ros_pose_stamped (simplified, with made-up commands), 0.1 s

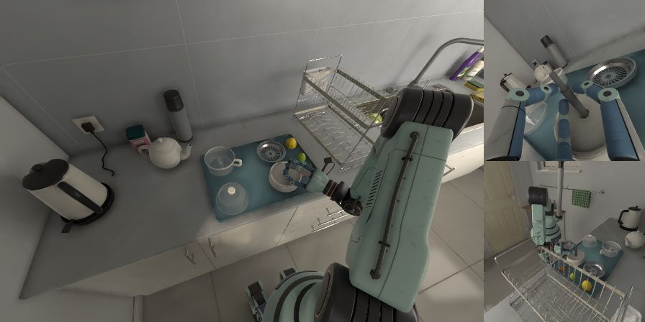R 394 -133 108, 83 56 -2, 23 -37 -90, 25, tips 0 -20 145, 19 11 146, -17 9 145. Base. Camera 45 185 675, 60 -21 -77, -33 -95 0
pose: {position: {x: 0.3935, y: -0.1326, z: 0.1082}, orientation: {x: -0.688, y: 0.184, z: -0.459, w: 0.531}}
gripper: {position: 0.0250}
thumb: {thumb_x: 0.0000, thumb_y: -0.0198, thumb_z: 0.1451}
index: {index_x: 0.0194, index_y: 0.0109, index_z: 0.1463}
middle: {middle_x: -0.0173, middle_y: 0.0089, middle_z: 0.1454}
base: {forward: 0.0000, left: 0.0000, turn_left: 0.000}

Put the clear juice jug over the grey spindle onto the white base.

pose: {position: {x: 0.3827, y: -0.1395, z: 0.1132}, orientation: {x: -0.688, y: 0.184, z: -0.459, w: 0.531}}
gripper: {position: 0.0301}
thumb: {thumb_x: 0.0000, thumb_y: -0.0228, thumb_z: 0.1456}
middle: {middle_x: -0.0203, middle_y: 0.0119, middle_z: 0.1464}
base: {forward: -0.0001, left: 0.0002, turn_left: 0.000}
